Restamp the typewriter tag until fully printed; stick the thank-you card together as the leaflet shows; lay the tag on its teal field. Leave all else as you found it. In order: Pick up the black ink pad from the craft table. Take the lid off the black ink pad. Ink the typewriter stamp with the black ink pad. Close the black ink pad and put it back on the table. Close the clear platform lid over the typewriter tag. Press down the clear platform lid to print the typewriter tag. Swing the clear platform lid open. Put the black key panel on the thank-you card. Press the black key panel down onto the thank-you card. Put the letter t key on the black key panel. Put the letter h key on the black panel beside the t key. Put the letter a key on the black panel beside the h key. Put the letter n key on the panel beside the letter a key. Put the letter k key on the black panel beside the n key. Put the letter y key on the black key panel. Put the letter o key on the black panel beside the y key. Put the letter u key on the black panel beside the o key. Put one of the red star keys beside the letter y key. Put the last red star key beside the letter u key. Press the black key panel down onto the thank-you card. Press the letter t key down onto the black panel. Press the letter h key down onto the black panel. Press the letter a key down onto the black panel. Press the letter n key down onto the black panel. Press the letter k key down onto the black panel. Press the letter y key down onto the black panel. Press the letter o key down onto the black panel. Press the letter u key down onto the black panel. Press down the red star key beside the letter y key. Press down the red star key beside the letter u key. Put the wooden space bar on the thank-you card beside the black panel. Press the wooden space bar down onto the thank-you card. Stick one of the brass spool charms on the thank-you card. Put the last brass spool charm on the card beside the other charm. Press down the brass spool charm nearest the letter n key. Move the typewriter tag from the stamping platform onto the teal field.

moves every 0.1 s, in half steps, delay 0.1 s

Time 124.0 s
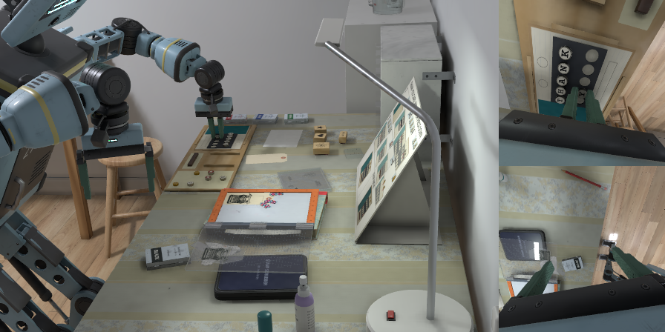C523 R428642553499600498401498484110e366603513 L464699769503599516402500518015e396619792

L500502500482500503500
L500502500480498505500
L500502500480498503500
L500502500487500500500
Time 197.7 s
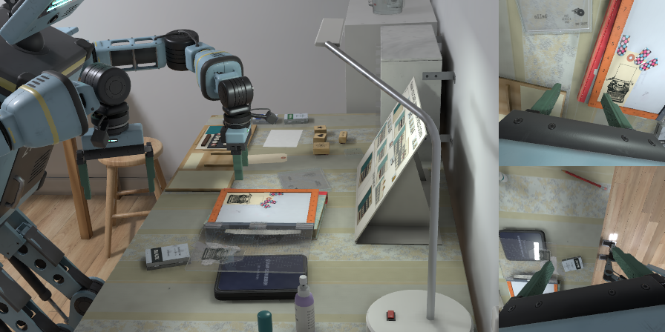C523 R428643553499600498401498484110e366603513 L483685660500600501484501401075e446618730

L505508406e502510409
L502510444
L503504476
hold
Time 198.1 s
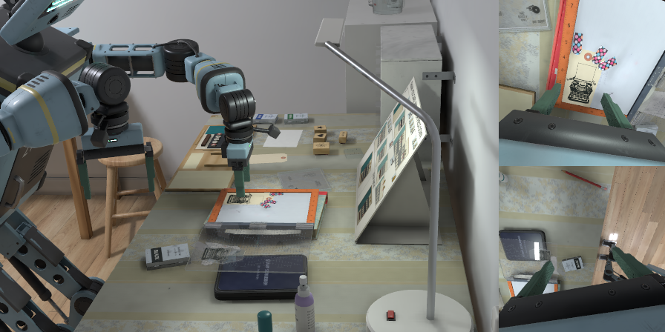C523 R428642553499600498401498484110e366603513 L484687642499600501484500401075e447620710

hold
hold
hold
L482510497500496500500
L464520494500494500500
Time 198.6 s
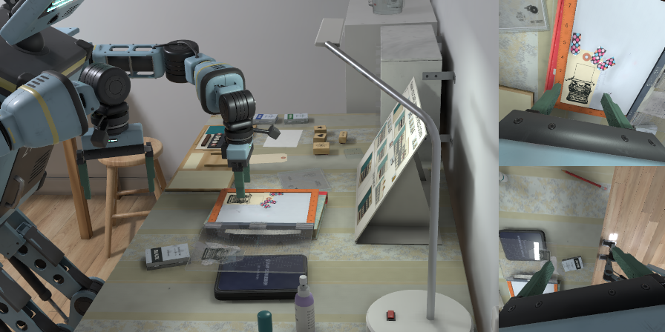C523 R428642553499600498401498484110e366603513 L484687642500600500484500401075e447620709

L460522493500494500500
L466518494500494500500
L478514498
L491510502
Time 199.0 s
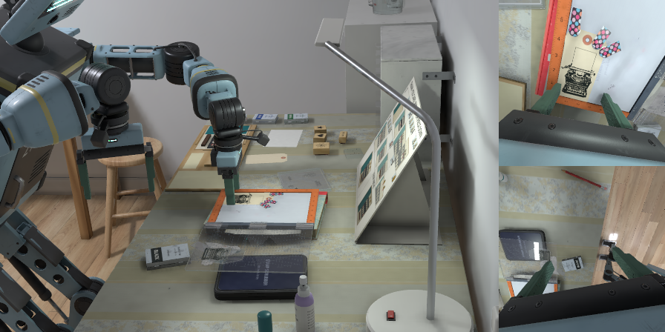C523 R428642553499600498401498484110e366603513 L476691640500600500489500401075e447622711

L498508501
L499510502
L500510500
L500510500
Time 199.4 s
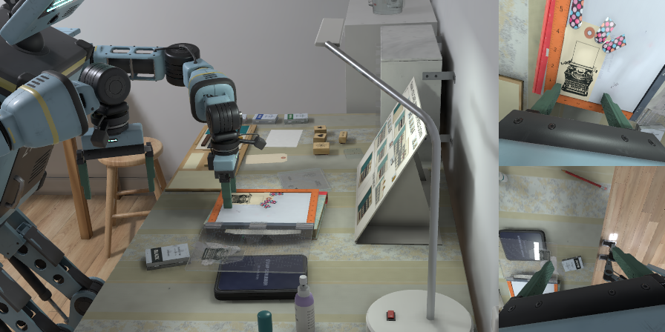C523 R428642553499600498401498484110e366603513 L475693641500600500489500401075e447623712

hold
L500506500
hold
hold
L500506500500500500500
